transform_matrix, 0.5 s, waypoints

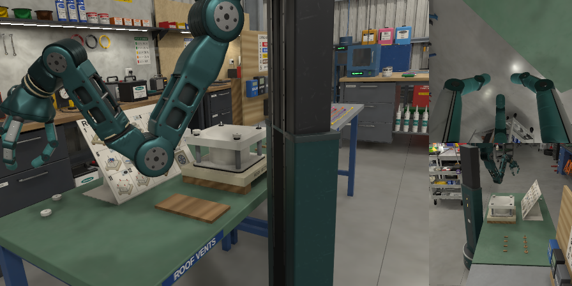R 527 81 1050, 33 6 -94, -81 54 -25, 44, tips 0 -30 152, 26 15 153, -26 15 152. Base. Camera 191 777 1233, -11 -96 -26, -99 13 -6
matrix: -0.488 -0.807 0.333 0.527 -0.843 0.535 0.061 0.081 -0.227 -0.251 -0.941 1.050; gripper: 0.044; thumb: 0.000 -0.030 0.152; index: 0.026 0.015 0.153; middle: -0.026 0.015 0.152
base: 0.000 0.000 0.000

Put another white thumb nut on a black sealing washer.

matrix: -0.654 -0.739 0.161 0.570 -0.749 0.662 -0.008 -0.063 -0.101 -0.126 -0.987 0.949; thumb: 0.000 -0.029 0.152; index: 0.026 0.016 0.153; middle: -0.026 0.016 0.152
base: 0.000 0.000 -0.001
